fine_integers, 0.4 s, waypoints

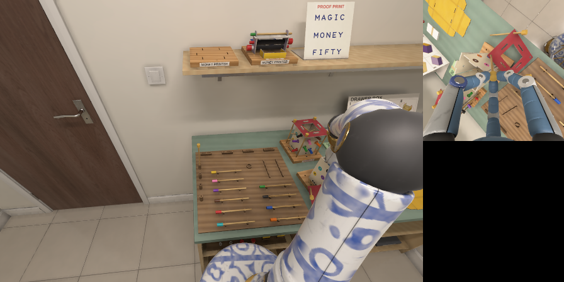R 420 -334 1030, 8 -45 -89, -17 87 -45, 8, tips 0 -15 146, 12 7 146, -7 4 145. Base. Head -2 43. Camera 23 149 1563, 73 -2 -68, -3 -100 0
41983,-33384,102993,-2935,30003,-7208,845,0,-1473,14594,1237,712,14586,-667,377,14542,0,0,0,-286,7535

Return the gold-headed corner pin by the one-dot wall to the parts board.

41912,-33715,105382,-258,29996,-5641,0,0,-488,14113,137,-385,13787,134,-222,14041,5,0,0,-299,7531
